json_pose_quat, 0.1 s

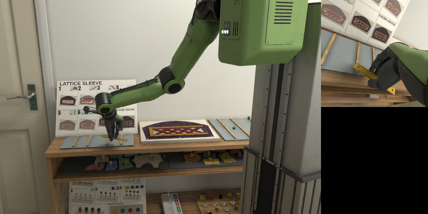R 335 -554 64, 0 -6 -100, -61 -79 5, 15, tips 14 30 124, 24 60 125, 7 60 126, -10 40 63. Base. Camera 608 652 548, -37 -89 -27, -92 39 0
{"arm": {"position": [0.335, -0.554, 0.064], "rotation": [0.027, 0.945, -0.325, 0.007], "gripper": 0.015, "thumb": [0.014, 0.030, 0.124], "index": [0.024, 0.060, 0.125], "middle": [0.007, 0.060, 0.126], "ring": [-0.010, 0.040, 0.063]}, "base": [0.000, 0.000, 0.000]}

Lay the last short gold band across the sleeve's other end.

{"arm": {"position": [0.335, -0.521, 0.065], "rotation": [0.025, 0.915, -0.402, -0.001], "gripper": 0.000, "thumb": [0.015, 0.034, 0.124], "index": [0.023, 0.059, 0.125], "middle": [0.006, 0.058, 0.124], "ring": [-0.010, 0.040, 0.062]}}
